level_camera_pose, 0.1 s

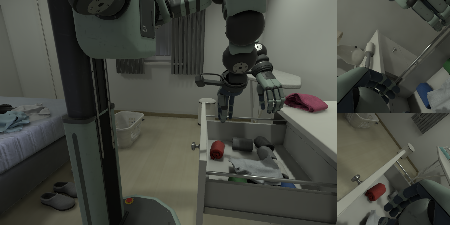R 159 191 525, 1 100 1, 16 -1 99, 10, tips 13 28 104, 17 50 106, 4 51 105, -11 51 102. L 315 179 578, 11 99 -10, -3 10 99, 33, tips 12 -17 105, 17 -62 105, 3 -62 106, -10 -62 102. Base. Camera 1066, 0 32 95, 100 0 0
R540548381501600501516499599010t500500500i500500500m500500500r500500500 L579545395511599490497510599033t500500500i500500500m500500500r500500500 B500500500

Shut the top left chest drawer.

R529548384494600501516500599004t500503500i500497499m500499500r500498500 L577536403509600495487506599032m500499500
